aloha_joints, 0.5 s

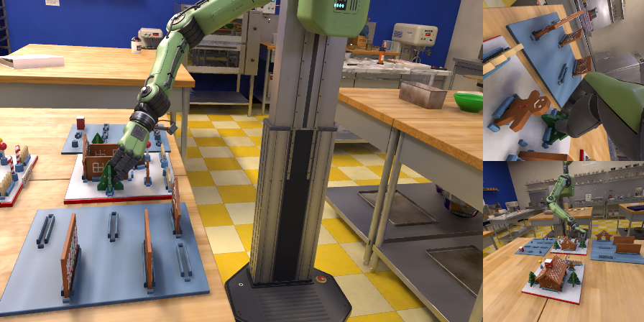R joints -25 56 73 -13 30, 349 -634 49, 8 -54 -84, 100 3 8, 0, tips 15 37 124, 16 53 126, 6 45 63, -10 43 55. Torso joints 921. Base. Camera 1296 -544 471, -91 21 -36, 20 98 8
[-0.435, 0.978, 1.272, -0.226, 0.517, 0.00, 0.015, 0.037, 0.124, 0.016, 0.053, 0.126, 0.006, 0.045, 0.063, -0.010, 0.043, 0.055, 0.921, 0.000, 0.000, 0.000]

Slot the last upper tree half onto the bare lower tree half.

[-0.435, 0.978, 1.271, -0.225, 0.517, 0.06, 0.015, 0.030, 0.124, 0.015, 0.061, 0.126, 0.006, 0.045, 0.064, -0.010, 0.042, 0.057, 0.921, 0.000, 0.000, 0.000]
